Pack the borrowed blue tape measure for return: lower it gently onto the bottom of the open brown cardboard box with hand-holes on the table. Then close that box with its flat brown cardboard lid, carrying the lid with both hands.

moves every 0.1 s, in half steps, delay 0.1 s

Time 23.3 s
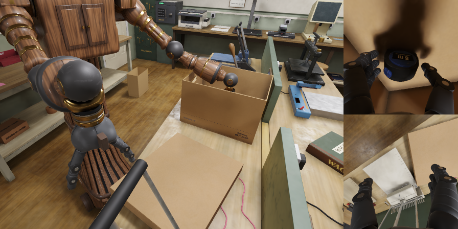C535 R458600334500600500573500568126t500425645i523574647m500574647r477574647e403570394 L585667488508599491575500566097t500557645i523443647m500443647r477444647e505581522

R514510508510528488500 L508440500t500516500i500489500m500486500r500486500
R518512509515538483500 L508414500t500516500i500487500m500485500r500485500
R523510512519546480500 L502396502r500489500
R525508514523552481500 L500384498t500505500i500493500m500495500
R525506514525554481500 L499380496t500503500m500498500r500498500
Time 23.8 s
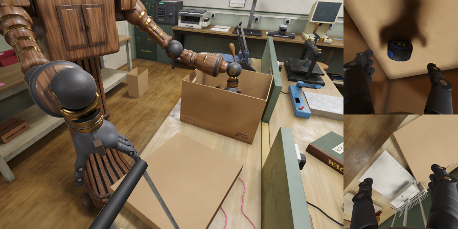C535 R463603336513599509588485545126t500425645i523574647m500574647r477574647e400571392 L587650488508599491575500567126t500573645i523430647m500428647r477428647e505582529

R525502514529554482500 L499378496i500498500
R523500514531552484500 L500378498498498500500
R521496512534550485500 L498378500500488498500
R519492513536550487500 L494382503500474498500
R519488513541550490500 L490410502499458494500
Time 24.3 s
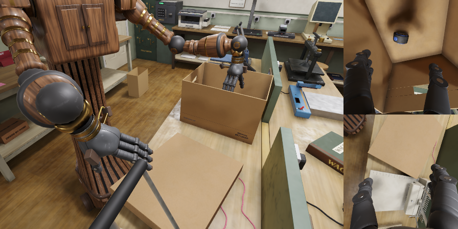C535 R470603341535591523594466491126t500425645i523574647m500574647r477574647e396573390 L587617487510599491572499569126t500576645i523427647m500426647r477426647e509576536

R518486511541548492500 L492442502496444491500
R516484509543546492500 L493468497494438489500
R514482510546544493500 L495482495491436487500
R514480508546542495500 L492488491489438484500
R511476506548540497500 L483486485486442480500
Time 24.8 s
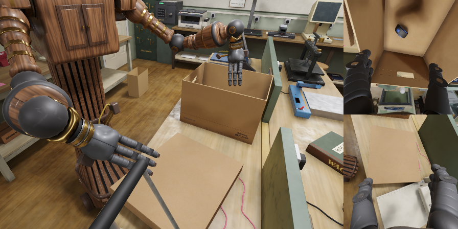C535 R475599344555575536575474439126t500425645i523574647m500574647r477574647e391574388 L585601487523597494529499596126t500576645i523427647m500426647r477426647e509576539

R507474505551538498500 L461478467483452473500
R507472503551536498500 L441472450479462467500
R504470501551534498500 L443474446473460475500
R502470498551532500500 L454478452463456489500
R504472497549526501500 L461482459457454498500
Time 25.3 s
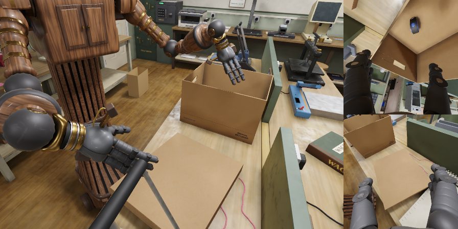C535 R478592345571555544548509413126t500425645i523574647m500574647r477574647e387575387 L575596477547588493486516598126t500576645i523427647m500426647r477426647e500585540

R504474499545522501500 L465484464456452502500
R502476498537518501500 L465484464454452505500
R498480498531514500500 L462484462452454507500
R497484496527512501500 L458486463453456511500
R497486496522510500500 L458490463454456513500
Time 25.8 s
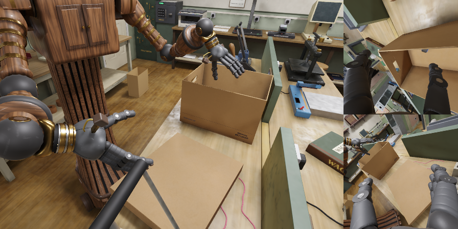C535 R479584344579538548530544415126t500425645i523574647m500574647r477574647e384576386 L565591466553582479447551568126t500576645i523427647m500426647r477426647e495590538

R500492498514504499500 L460494461454456517500
L458498461455458521500
R500498502500500500500 L458502459456458525500
L457504457458460526500
L457504455459460528500
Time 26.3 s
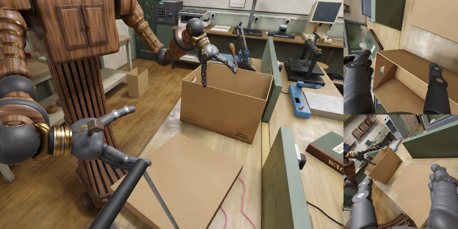C535 R479583344581533548526553419126t500425645i523574647m500574647r477574647e383576385 L553590455550579466419557515126t500576645i523427647m500426647r477426647e489595533

L454506454459460530500
L454510452460462534500
L454512452462462538500
L454510452465464539500
L454508452466464537500
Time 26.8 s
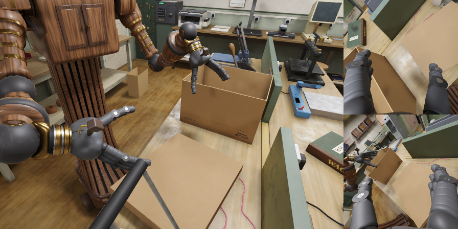C535 R478583344581533548526553419126t500425645i523574647m500574647r477574647e383576386 L541592442541578453410527466126t500576645i523427647m500426647r477426647e479601524

L457504457470468536500
L460502463476472533500
L468502470481476528500
L473500475482480524500
L478500480485486519500
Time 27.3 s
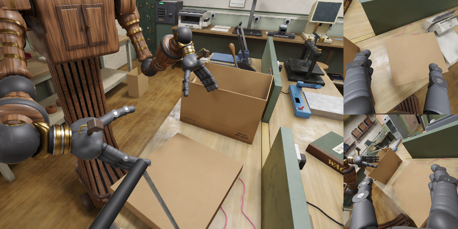C535 R478583344581533548526553419126t500425645i523574647m500574647r477574647e383576386 L530593430531577444422487439126t500576645i523427647m500426647r477426647e470604514

L483500485490490514500
L490500492495494507500
hold
hold
hold
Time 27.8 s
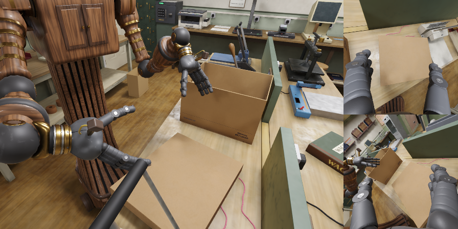C535 R478583344581533548526553419126t500425645i523574647m500574647r477574647e383576386 L526593426528575440430474434126t500576645i523427647m500426647r477426647e467605512

R500500500 L500502502
R500508500e500508500 L500508500e502508500
R500518500e500520500 L500518500e502518498
R500528500e500530500 L500526500e502528498
R500536500e500538500 L500534500e502536500
R500544500e500544500 L500544500e500542500
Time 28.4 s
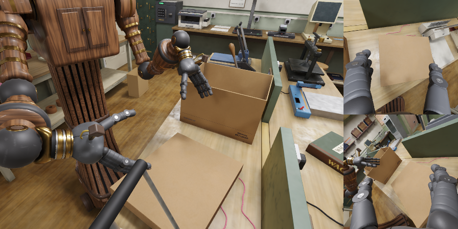C535 R478587344581533548526553419126t500425645i523574647m500574647r477574647e383580385 L526597427528575440430474434126t500576645i523427647m500426647r477426647e467608512

R500550500e498546502 L500552500e496546503
R500550502e498546502 L498552500e497544505
R498544502e498544502 L498544502e498542502
R498540500e500542500 L500540502e500540500
R500540500e500540500 L500540500e502540500
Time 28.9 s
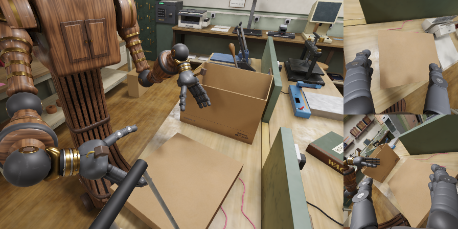C535 R479600344581533548526553419126t500425645i523574647m500574647r477574647e383592386 L526611427528575440430474434126t500576645i523427647m500426647r477426647e466620513

R500542500e500542500 L500540500e500540500
R500538500e500542500 L500538500e502540498
R500540500e500542500 L498540500e500542498
R500540500e500542500 L498542500e500542500
R498540500e500542500 L500540500e502542500
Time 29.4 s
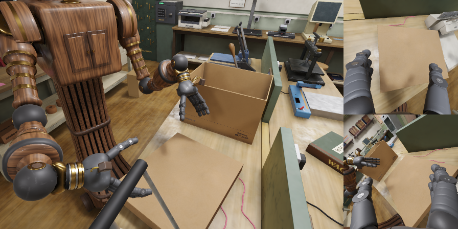C535 R479611344581533548526553419126t500425645i523574647m500574647r477574647e383603386 L526622426528575440430474434126t500576645i523427647m500426647r477426647e466632513

R498540500e498542500 L500540500e502542500
R500542502e500542500 L500542502e500542500
R500542502e500542500 L498542502e500542500
R500540500e500542500 L500540500e500542500
R500538500e500542500 L500540500e502540498
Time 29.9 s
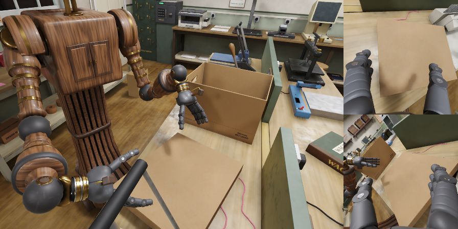C535 R479623344581533548526553419126t500425645i523574647m500574647r477574647e383615386 L526634427528575440430474434126t500576645i523427647m500426647r477426647e466643513

R500540500e500542500 L500540500e500542500
R500542500e500542500 L498540500e500542500
R498542500e500542500 L498542500e500542500
R498538500e500542500 L500540500e502540500
R500538500e500542500 L500538500e502540500
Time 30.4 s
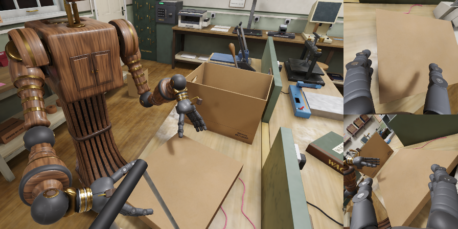C535 R479634344581533548526553419126t500425645i523574647m500574647r477574647e383626386 L526645426528575440430474434126t500576645i523427647m500426647r477426647e466655513

R500534500e500542500 L500534500e504540497
R500528502e500540500 L500528500e505536495
R500516500e500526500 L500518502e506524497
R500506500
hold
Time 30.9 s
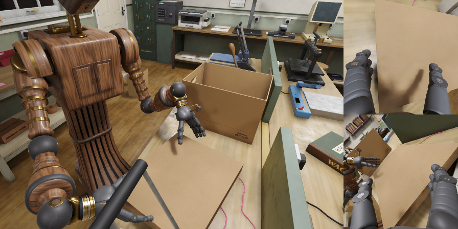C535 R479643344581533548526553419126t500425645i523574647m500574647r477574647e383636385 L526654426528575440430474434126t500576645i523427647m500426647r477426647e467665512

R498502502 L498500500
hold
hold
R512510489 L500514502
R525518481 L500528502
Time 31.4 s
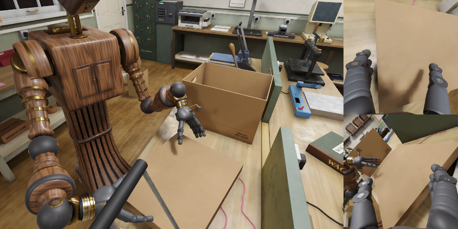C535 R479643344581533548526553419126t500425645i523574647m500574647r477574647e383636385 L526654426528575440430474434126t500576645i523427647m500426647r477426647e467665512

R531524480 L500534502
R529530480 L498532500
R520532488 L498530498
R509532496 L498526498
R504530501 L498520498
